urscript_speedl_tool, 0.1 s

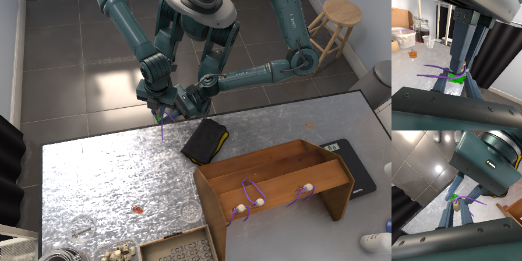R -52 725 437, 0 100 0, 97 0 -25, 16. L -53 761 436, -83 26 -50, -52 0 86, 37. Camera 883, 9 89 45, 100 -10 0

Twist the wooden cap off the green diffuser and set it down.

speedl(in_tool([-0.003, -0.003, -0.013, 0.00, 0.00, -1.98]), a=5) # right
rq_move(255) # right
speedl(in_tool([-0.001, -0.002, 0.000, -0.13, 0.04, 0.00]), a=5) # left
rq_move(192) # left
